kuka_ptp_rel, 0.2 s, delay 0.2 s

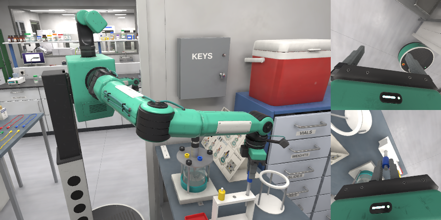R joints 60 83 -69 79 -92 81 28, 496 -696 235, -1 -1 -100, -54 -84 1, 18. L joints 7 64 -7 86 64 -88 0, 482 626 131, 0 0 -100, 0 -100 0, 110. Torso joints 823. Base. Camera -71 -1137 736, 41 84 -35, 90 -44 -2

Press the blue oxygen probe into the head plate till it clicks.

R: PTP_REL {A1 1.85, A2 1.39, A3 2.06, A4 3.90, A5 0.33, A6 4.10, A7 6.61}
R: GRIP(0.0)
L: PTP_REL {A1 -0.09, A2 0.04, A3 0.06, A4 0.03, A5 0.04, A6 0.04, A7 0.00}
